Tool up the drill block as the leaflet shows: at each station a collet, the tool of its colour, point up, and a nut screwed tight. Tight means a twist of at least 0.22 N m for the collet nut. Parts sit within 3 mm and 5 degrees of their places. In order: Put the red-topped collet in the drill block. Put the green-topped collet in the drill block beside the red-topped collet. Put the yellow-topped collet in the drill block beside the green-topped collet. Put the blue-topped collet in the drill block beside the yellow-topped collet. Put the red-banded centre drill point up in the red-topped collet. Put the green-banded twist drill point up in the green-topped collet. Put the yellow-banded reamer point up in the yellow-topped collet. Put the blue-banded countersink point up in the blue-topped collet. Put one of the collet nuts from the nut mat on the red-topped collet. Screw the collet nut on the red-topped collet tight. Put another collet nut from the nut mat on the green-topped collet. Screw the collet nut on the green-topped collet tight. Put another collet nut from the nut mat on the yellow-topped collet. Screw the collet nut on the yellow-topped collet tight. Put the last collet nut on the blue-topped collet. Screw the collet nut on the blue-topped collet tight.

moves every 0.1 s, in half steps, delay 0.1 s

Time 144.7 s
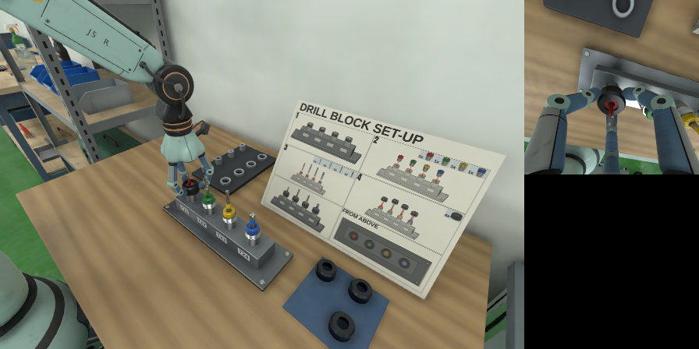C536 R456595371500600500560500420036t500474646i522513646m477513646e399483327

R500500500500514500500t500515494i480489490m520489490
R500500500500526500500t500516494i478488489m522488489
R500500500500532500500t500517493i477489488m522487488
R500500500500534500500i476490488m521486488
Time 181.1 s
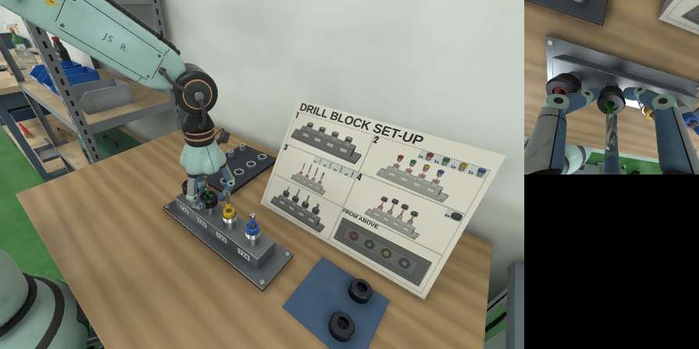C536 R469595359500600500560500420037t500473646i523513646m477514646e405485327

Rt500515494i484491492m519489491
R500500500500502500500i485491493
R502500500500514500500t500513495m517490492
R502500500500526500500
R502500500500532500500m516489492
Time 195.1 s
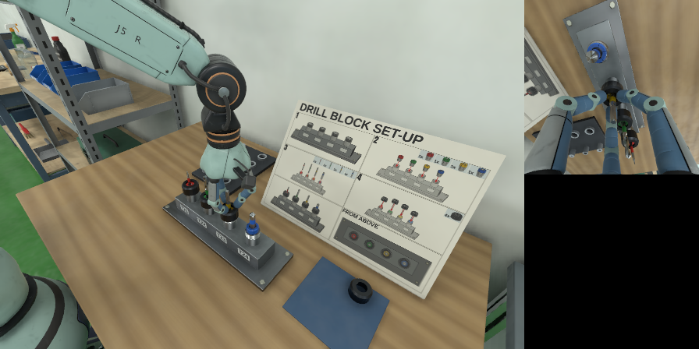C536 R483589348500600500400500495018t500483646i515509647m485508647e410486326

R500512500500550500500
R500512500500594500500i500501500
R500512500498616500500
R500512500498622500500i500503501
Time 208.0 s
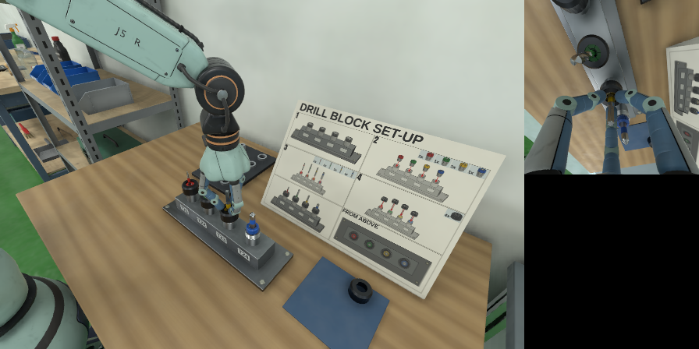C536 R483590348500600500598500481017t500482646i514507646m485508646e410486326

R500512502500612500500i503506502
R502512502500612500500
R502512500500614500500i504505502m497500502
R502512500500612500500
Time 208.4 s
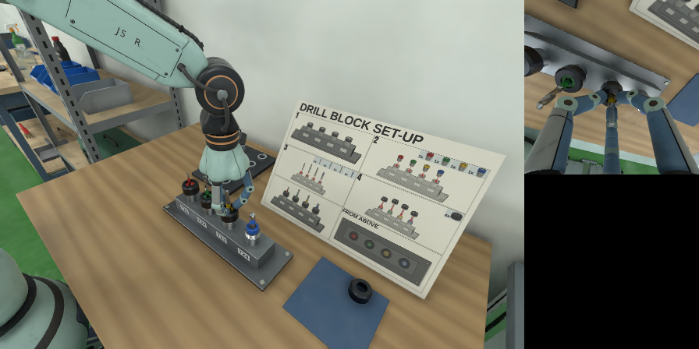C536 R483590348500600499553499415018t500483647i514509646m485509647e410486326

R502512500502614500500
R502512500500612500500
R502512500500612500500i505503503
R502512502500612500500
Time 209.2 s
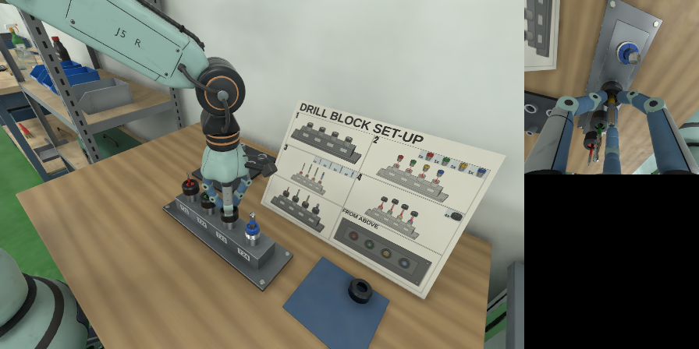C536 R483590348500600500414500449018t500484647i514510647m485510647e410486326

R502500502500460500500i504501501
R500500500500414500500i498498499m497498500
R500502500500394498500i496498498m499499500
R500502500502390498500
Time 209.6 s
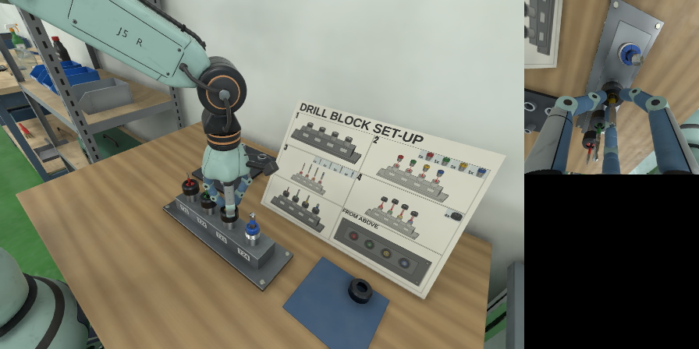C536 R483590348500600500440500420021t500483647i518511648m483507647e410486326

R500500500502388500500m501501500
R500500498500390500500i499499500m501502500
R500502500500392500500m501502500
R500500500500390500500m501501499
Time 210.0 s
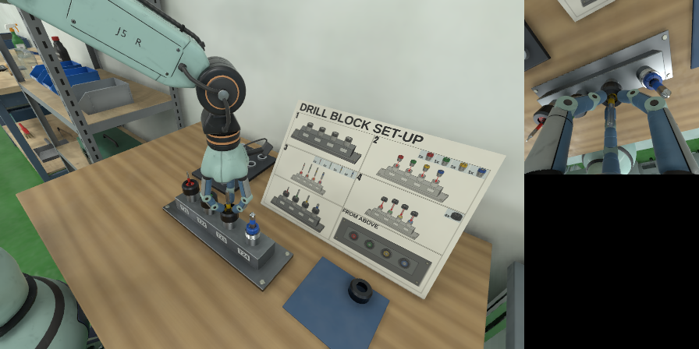C536 R483590348500600500518500402019t500483647i515509647m484508647e410486326

R500500500502390500500
R500500500502388500500
R500500500500390500500
R500500500500390500500
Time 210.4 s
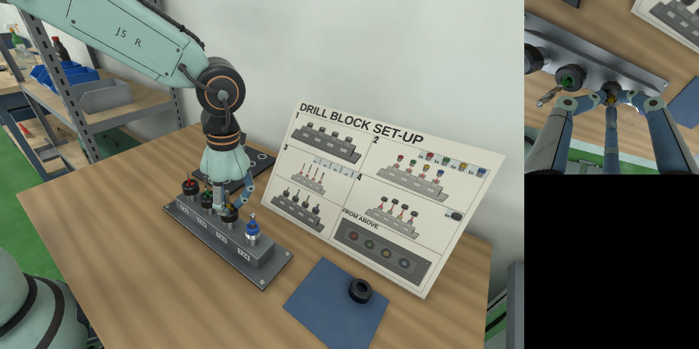C536 R483590348500600500584500446018t500483647i515509647m485508646e410486326

R500500500500388500500
R500500500502390500500
R500500500502388500500
R502500500500390500500
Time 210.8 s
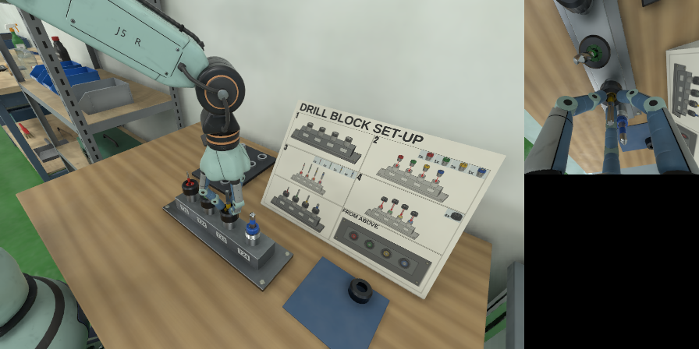C536 R483590348500600500597500525018t500483647i515509647m485508646e410486326

R500500500500388500500
R500502500500388500500
R500502500500390500500
R500500500500390500500
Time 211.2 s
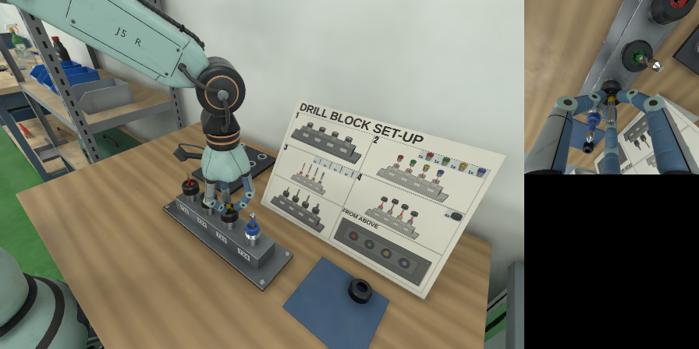C536 R483590348500600500547500588018t500483647i515509647m485508646e410486326

R500500500500390500500
R500500500500390500500
R500500500502390500500
R500500500502398500500
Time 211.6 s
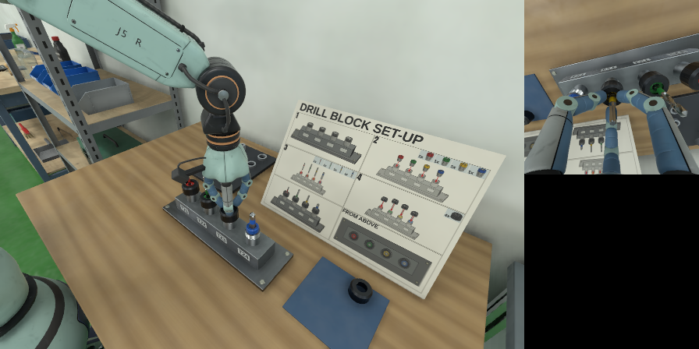C536 R483590348500600500467500594018t500483647i515509647m485508646e410486326

R500500500500434500500
hold
hold
hold
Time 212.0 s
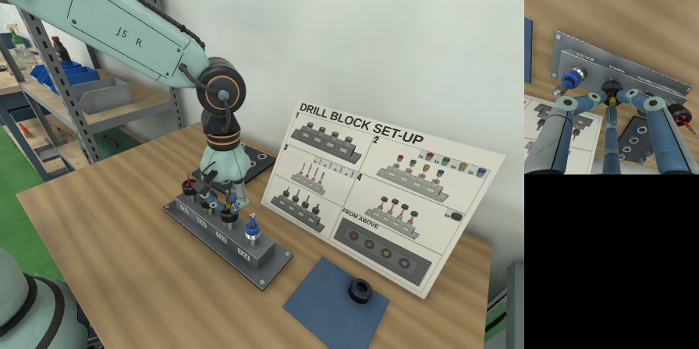C536 R483590348500600500433500574018t500483647i515509647m485508646e410486326

R500506500500500500500
R500512500500508500500
R500512500500546500500
R500512500500586500500
R502510500498608500500m500500501
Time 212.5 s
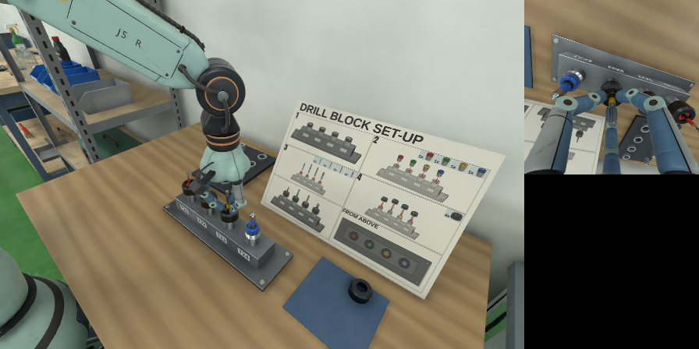C536 R483591348500600500451500587017t500483647i515507646m485509646e410486326

R502510500498614500500i501503501
R500510500498614500500m499500502
R500510500500612500500
R500510500500612502500i501504502
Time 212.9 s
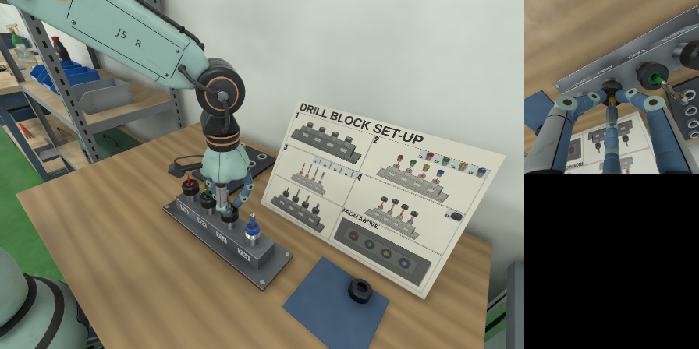C536 R483591348501600500531500595017t500482647i514507646m486509646e410486326

R500510500500612502500i501504502
R500512500498612502500m497501502
R500512502498614502500i502504502m497501502
R500512502500614502500t500502499
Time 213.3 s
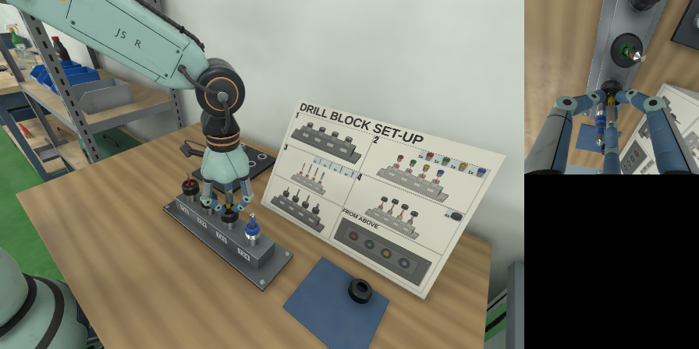C536 R483591348500600500591500542017t500482647i514507646m486508646e410486326

R500512502500612500500m496501502
R500512500500612500500i503504502
R500512502500612502500t500503499
R500512502500612502500i504504502
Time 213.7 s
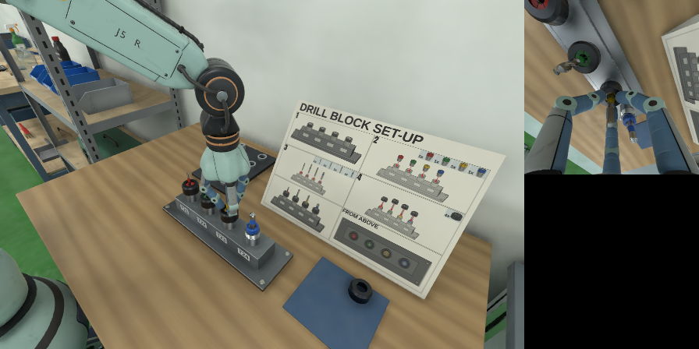C536 R483591348501600500592499462017t500482647i513508646m486509646e410486326

R502512500500612500500i504504503m496500503
R502512500500612500500i505504503
R502512502500612502500
R502512502500614502500i505504502
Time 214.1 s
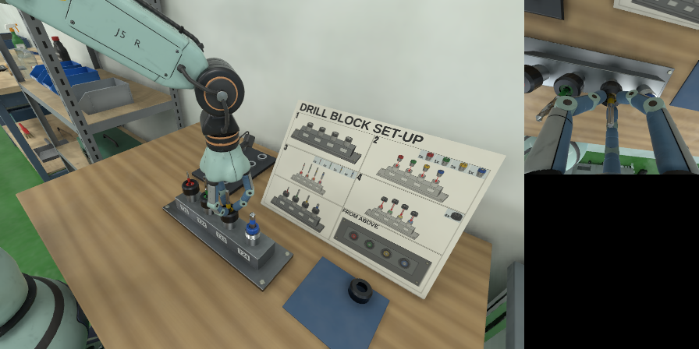C536 R483591348500600500534500406017t500483646i513509646m486509647e411486326

R500512502500612500500t500499500i506503502
R500512502500612500500m495499502
R502512502500610500500m495498502
R502512500498614500500
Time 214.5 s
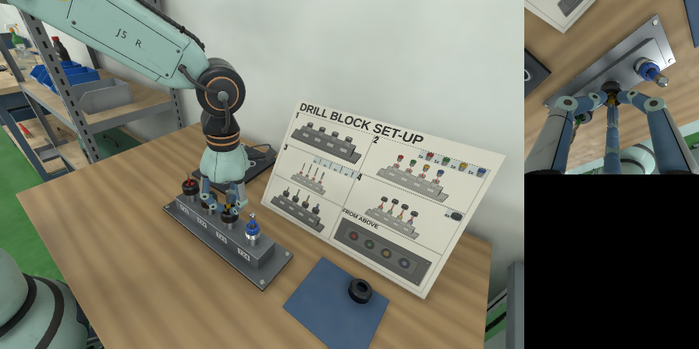C536 R483591348500600500454500411018t500483646i514509646m486510647e411486326

R502512500498606500500
R500512502500566500500m494497502
R500512502500526500500
Rm493496502
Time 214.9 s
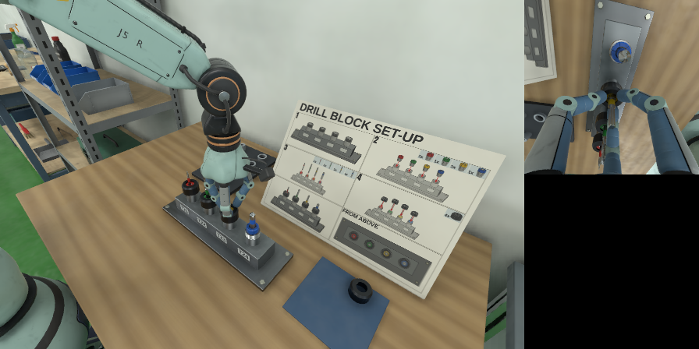C536 R483591348500600500412500452018t500483646i516508647m487510647e411486326

hold
Rm492496502
R500506502m492495502
R500500502500494498500i502505503m491495502
R502498502500464498500i499501501
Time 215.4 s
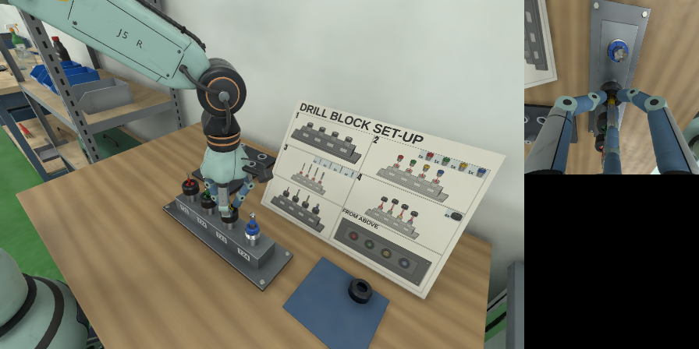C536 R483591348499600500412499452020t500483646i518511648m487510647e410486326

R500500502502430500500t500493501i502501499m488501501
R500500500502412500500t500485500i509504497m481507499
R500500500500414500500t500486500i510504498m489510498
R500502500500446500500m498508499
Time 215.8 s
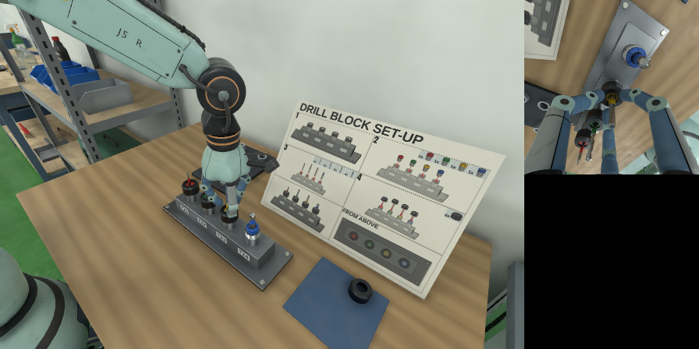C536 R483590348500600500447500415040t500473647i522513647m470509648e410486326

R500508500m504505499
R500514500m504502500
R500516500
R500516500
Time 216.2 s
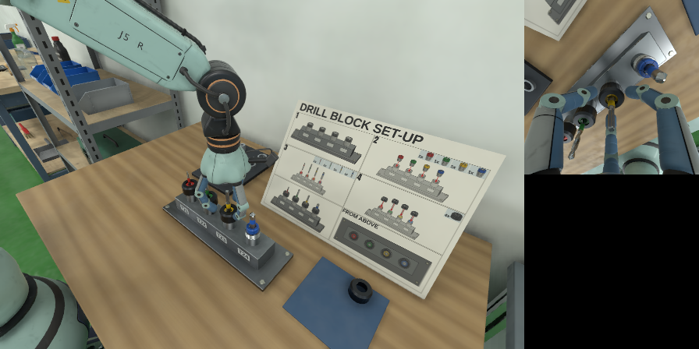C536 R483592348500600500461500408048t500468646i528516647m472516647e411487326

R500514500t500504500i496498500m504498500
R500510500m504498500
R500506500t500504500i496498500m504498500
R500504500t500504500i496498500m504497500
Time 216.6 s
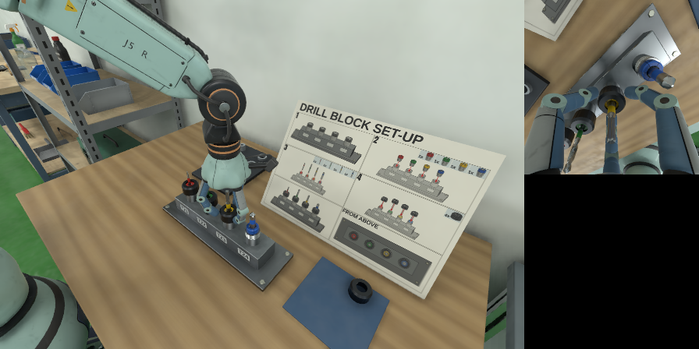C536 R483595348500600500461500408042t500471646i525514647m475515647e412487327

Rt500504500m500500499
Rt500504499i494496498m507496498
Rt500509496i486492494m515492494
R500500500500502500500t500511495i484491492m518490492
R500500500500514500500m516491493
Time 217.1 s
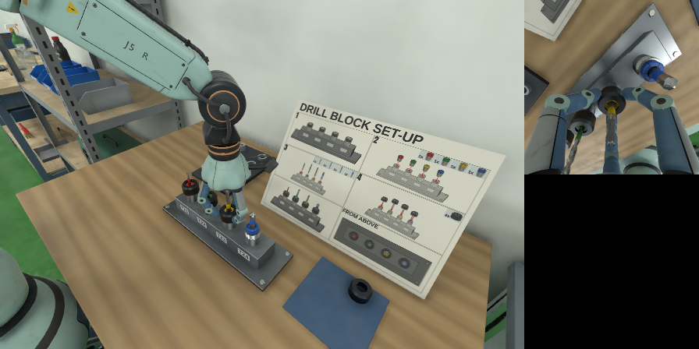C536 R483595348500600500460500408036t500474646i522512646m476514646e412487327

R500500500500526500500
R500500500500530500500m516490493
R502500500500532500500t500513495i480492491m518488491
R502500500500534500500t500515494i477491489m520486489
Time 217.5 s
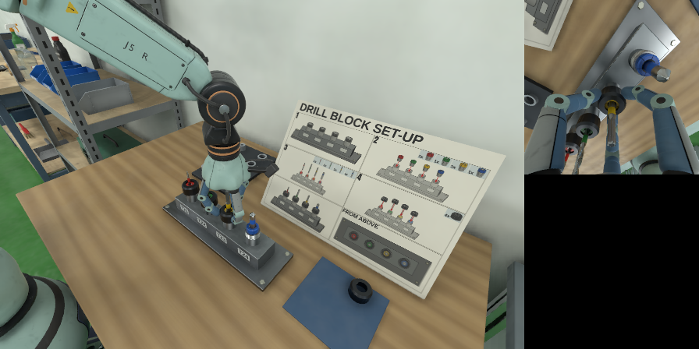C536 R483595348500600500442500418036t500475646i523511646m478515646e412487327

R502500500500534500500t500517493i475491488m521484488
R500500500500534500500t500516493m521483488
R500500500500532500500i475492488m520483488
R500500500500524500500t500515493
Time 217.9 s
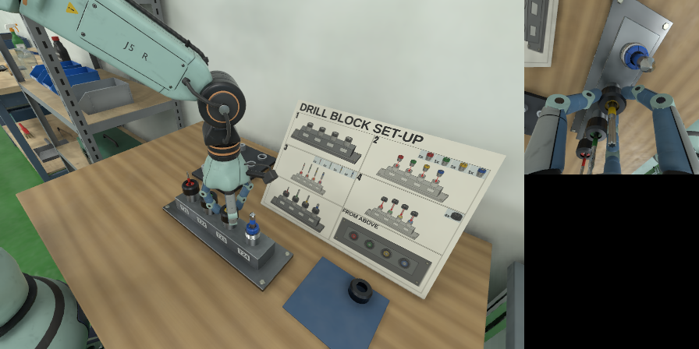C536 R483595348500600500424500435035t500475646i524510646m479515646e412487327

R502500500498516500500i475494488m518483489
R502498500498512500500
R500498500500512500500i474495488m518481489
R500500500500514500500
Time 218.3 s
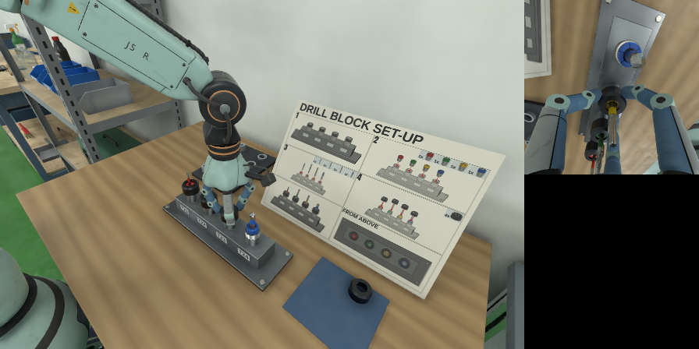C536 R483595348500600500419500442035t500475645i524510646m479516646e412487327

R500500500500512500500i473495487m518480488
R500500500500498500500
Ri472496488
hold
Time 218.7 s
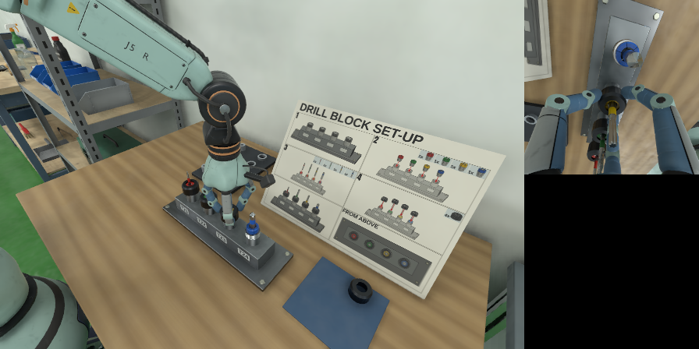C536 R483595348500600500418500442035t500475645i523510646m478515646e412487327

hold
hold
R500498500500492500500t500511495i480493491m514485492
R500496500500484500500t500504499i492499498m505495498
R500496500500488500500t500499500i501500500m500501500
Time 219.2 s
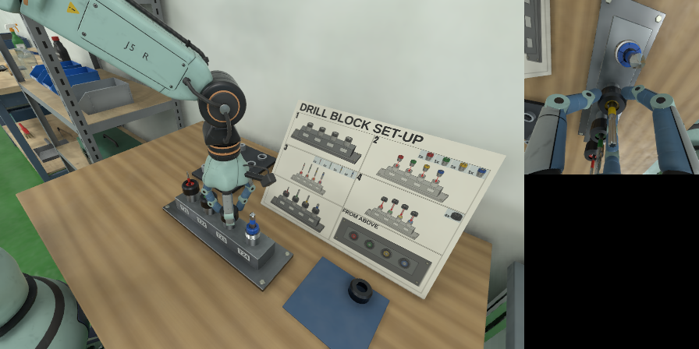C536 R483595348500600500422500437036t500475646i523511646m477514646e412487327

Rt500497500i503502500m498502500
Rt500497500i503501500m498502500
hold
R500498500t500499500i502501500
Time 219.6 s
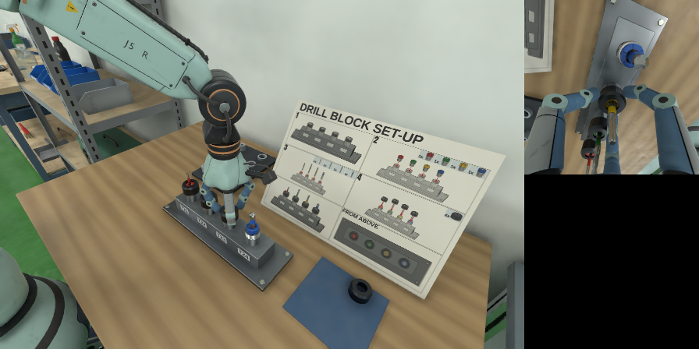C536 R483595348500600500423500436042t500471646i526512646m475516646e412487327

R500484500t500498500i501502500m499500500
R500466500i501503500m498500500
R500442500t500498501
R502424500
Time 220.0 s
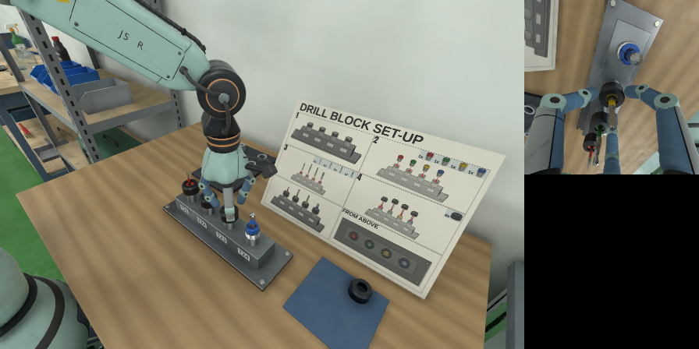C536 R483587348500600500423500436046t500469646i527515646m473516647e409486326

R504424498500492500500i500501500
R512432495500480500500t500499500i501501500m499500500
R533458484500462500500
R555486473500442502500t500498500i501501500m499500500
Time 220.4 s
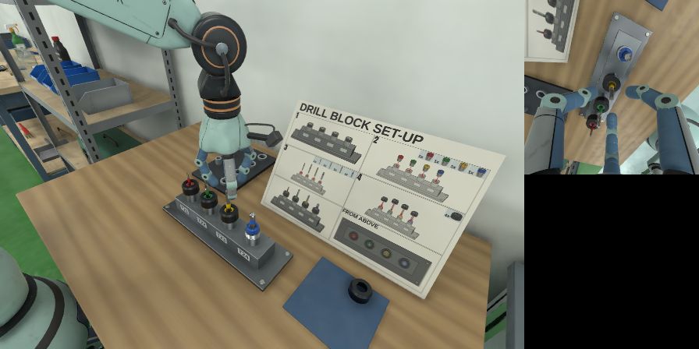C536 R486574346501600500434500425048t500468647i528516647m472516647e407485324

R570512466500426502500t500499500
R578528462502418500500t500499500
R578534460502416498500
R578536458500414498500t500499500i501501500m499501500
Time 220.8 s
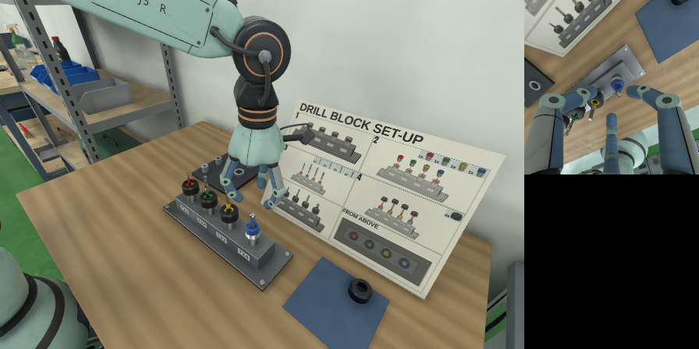C536 R502578338499600500486500401050t500467647i529516647m472516647e421490324

R580536458500412498500
R580536460502412498500t500499500m499501500
R578534460502412498500
R578534460500414498500
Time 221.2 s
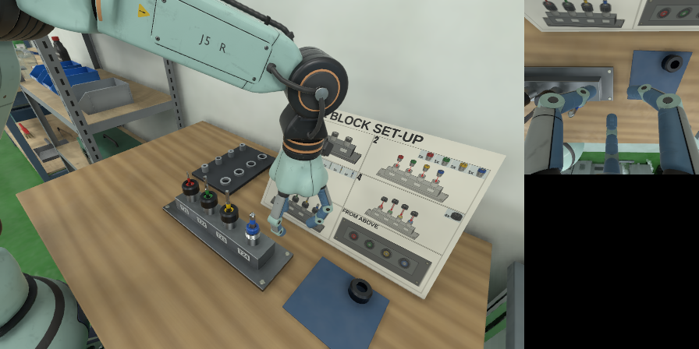C536 R519585329499600500550501413052t500466647i529517647m471517647e436500322

R578534460500414498500
R578534460500412498500
R578534460500412498500
R578536460500414498500
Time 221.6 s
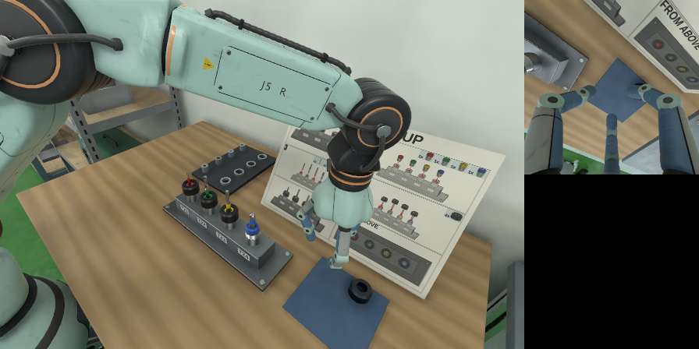C536 R536593321500600500592500461052t500466647i529517647m471517647e451514318

R572542464502418498500
R562546469502424498500
R539544480500446498500
R517540489500470498500
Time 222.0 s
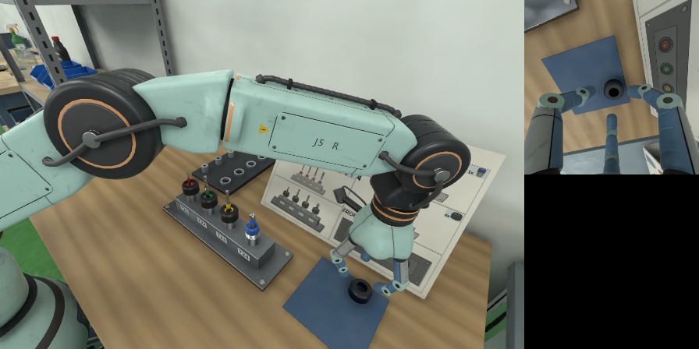C536 R549602314500600500599500514052t500466647i529517647m471517647e463531314

R506524498500488498500
R502512500
hold
R500502500500500500500
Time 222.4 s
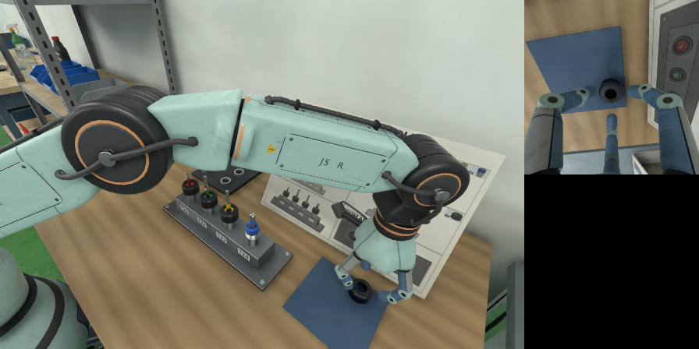C536 R550606314500600500598500519052t500466647i529517647m471517647e463533313

hold
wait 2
R498506500
R498514500
R498522500
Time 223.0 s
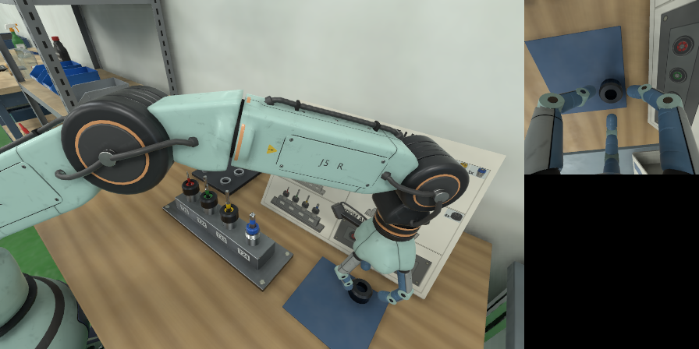C536 R550607314500600500598500519052t500466647i529517647m471517647e464533313

R500524498
R500522500
R500518500t500505500i496497500m504497500
R500512500
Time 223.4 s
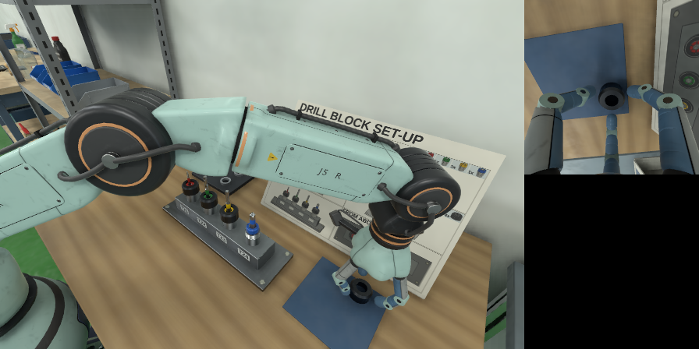C536 R550611314500600500598500519052t500466647i529517647m471517647e464534314

R500508500t500505500i496497500m504497500
Rt500505500i496498500m504497500
Rt500505500i496498500m504498500
Rt500503499i496498499m504498499
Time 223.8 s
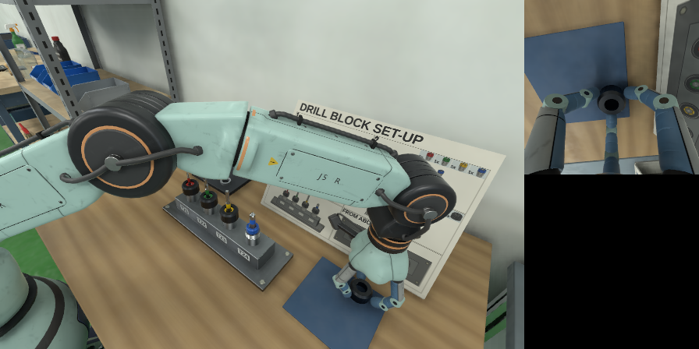C536 R550613313500600500598500519040t500472647i525514647m476514647e464534314

Rt500508497i490494496m510495496
R500498500t500512494i484491492m516491492
R498484500500496500500t500513495i483490492m516491492
R492466502500488500500
R475448511500464500500m515491493
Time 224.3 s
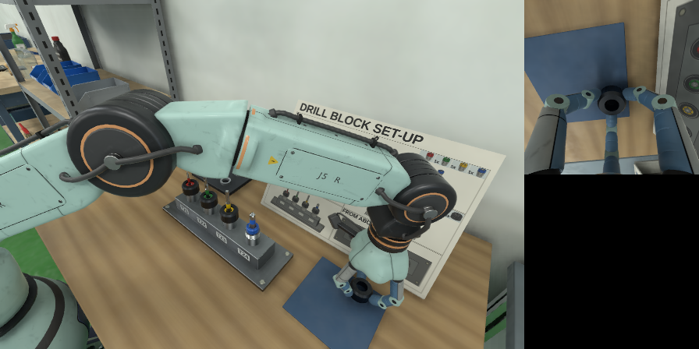C536 R549611314500600500598500521036t500474646i523514646m478513646e463532314

R455436520500440500500
R435436529500424500500i484490492
R422444534500416500500
R414446537500414502500
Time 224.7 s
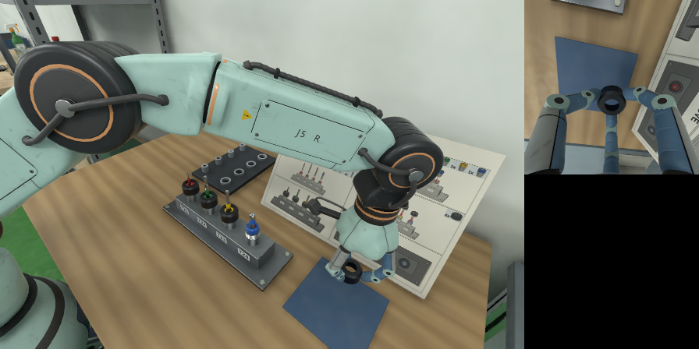C536 R538598319501600500578499563036t500474646i523513646m478513646e451514318

R410448537500412502500
R412450539500412502500
R412448539500412502500
R414448539500414502500
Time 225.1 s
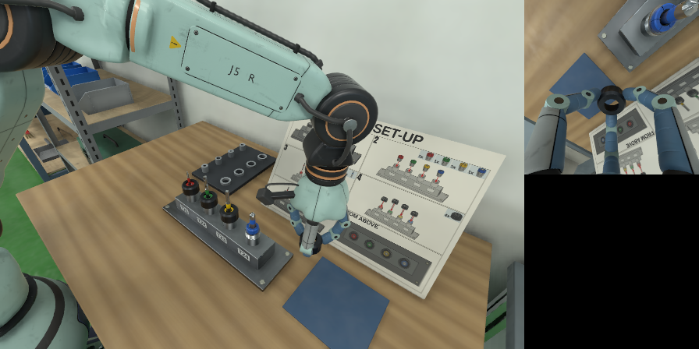C536 R519587327501600500523500597036t500474646i523513646m478512646e434498322

R412448537500414502500
R422456534500422502500
R431464530500432502500
R453486521500454502500
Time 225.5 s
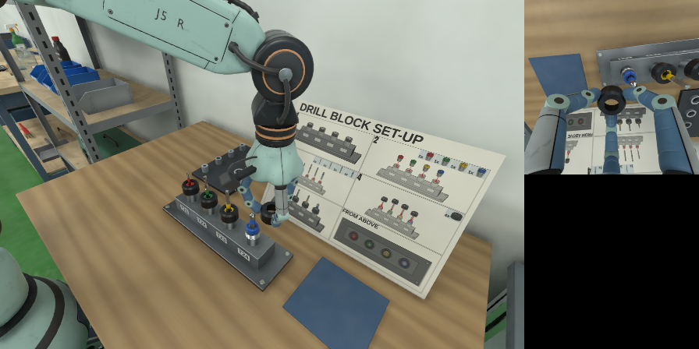C536 R502577334501600500463501593036t500474646i523513646m478512646e417489323

R475504511500476502500
R490512505
R498508502
R500504500t500513495i485489493
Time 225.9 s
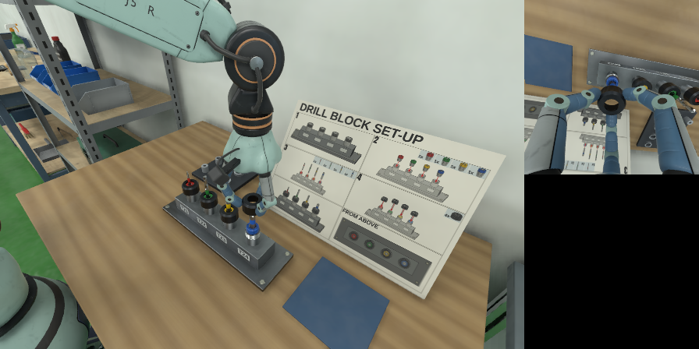C536 R496578336500600500448500586036t500474646i523513646m478512646e415488323

hold
hold
hold
R500508500
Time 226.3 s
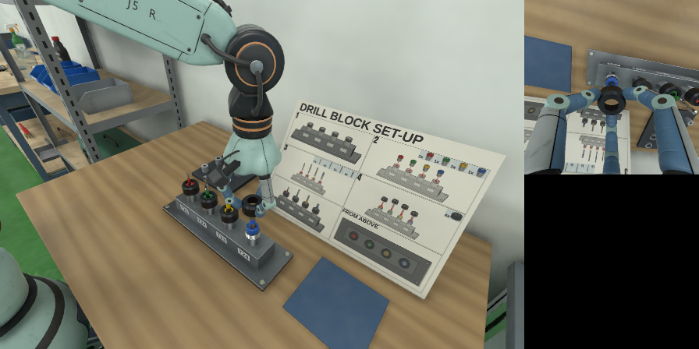C536 R496578337500600500449500586036t500474646i523513646m478513646e415488323

R500520502
R500534502
R500544500
R500546500
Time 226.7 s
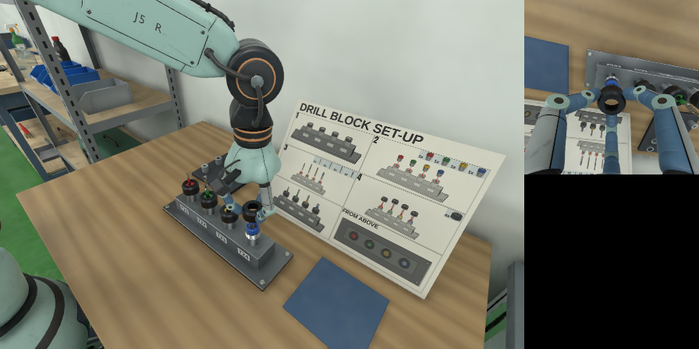C536 R496585337500600500449500586036t500474646i523513646m478513646e418489324

R500540500
R498530500
R498520500
R500514500
